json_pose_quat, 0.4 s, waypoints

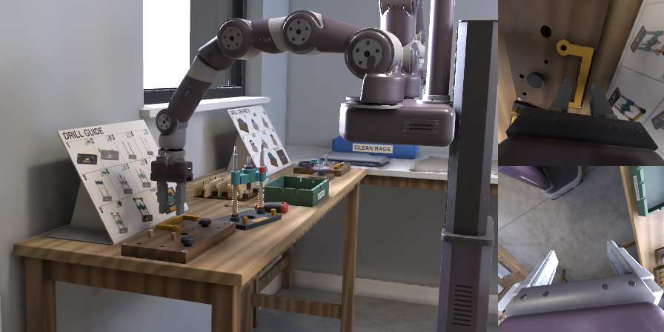R 51 -462 306, 0 0 -100, 96 -27 0, 94. L 561 141 61, 0 1 -100, 100 1 0, 36. Base. Camera -156 1529 407, 34 -93 -15, -94 -35 2
{"right": {"position": [0.051, -0.462, 0.306], "rotation": [0.000, 0.796, 0.605, 0.001], "gripper": 0.094}, "left": {"position": [0.561, 0.141, 0.061], "rotation": [0.002, -0.703, -0.711, -0.003], "gripper": 0.036}, "base": [0.000, 0.000, 0.000]}

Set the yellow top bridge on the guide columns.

{"left": {"position": [0.563, 0.139, 0.036]}}
